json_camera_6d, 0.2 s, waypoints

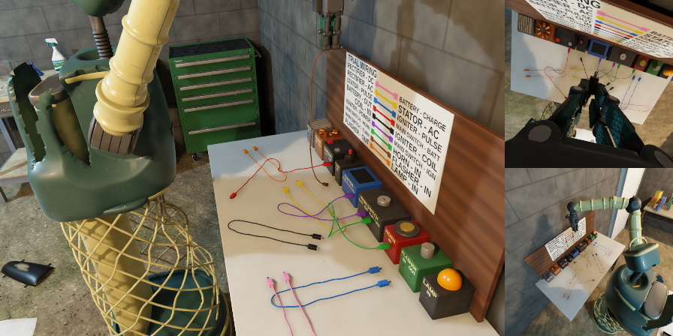R 233 -378 1128, 9 85 52, 17 50 -85, 13. Base. Camera 850, -9 -86 -51
{"arm": {"position": [0.233, -0.378, 1.128], "rotation": [0.981, -0.167, 0.104, 0.175, 0.498, -0.849], "gripper": 0.013}, "base": [0.000, 0.000, 0.000]}

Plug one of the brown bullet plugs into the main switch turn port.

{"arm": {"position": [0.231, -0.411, 1.109], "rotation": [0.982, -0.162, 0.096, 0.166, 0.501, -0.850], "gripper": 0.000}, "base": [0.000, 0.000, 0.000]}
